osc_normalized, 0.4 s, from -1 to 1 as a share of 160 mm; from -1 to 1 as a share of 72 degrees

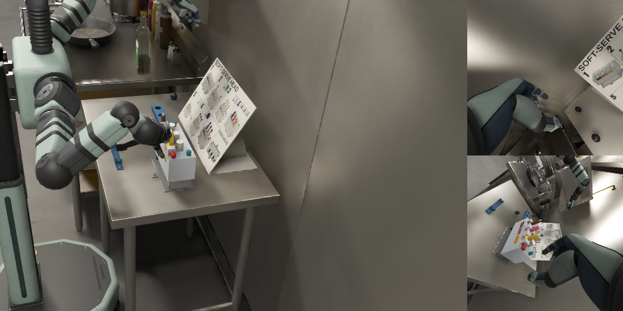R 343 -382 1118, 34 16 -93, 31 91 27, 28, tips 13 11 104, 13 67 106, 5 37 62, -8 34 55. L 625 307 1210, 0 0 -100, -100 2 0, 29, tips 13 -11 104, 12 -68 106, 6 -37 62, -8 -34 55. Base. Camera 10 -1598 1954, 35 75 -56, 93 -35 10

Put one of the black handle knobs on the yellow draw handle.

[-0.001, 0.004, 0.001, 0.000, 0.000, 0.000, 0.29, 0.000, 0.000, 0.000, 0.000, 0.000, 0.000, 0.000, 0.000, 0.000, 0.000, 0.000, 0.000, -0.002, 0.006, 0.002, 0.000, 0.000, 0.000, 0.29, 0.000, 0.000, 0.000, 0.000, 0.000, 0.000, 0.000, 0.000, 0.000, 0.000, 0.000, 0.000, 0.275, 0.213, -0.001]
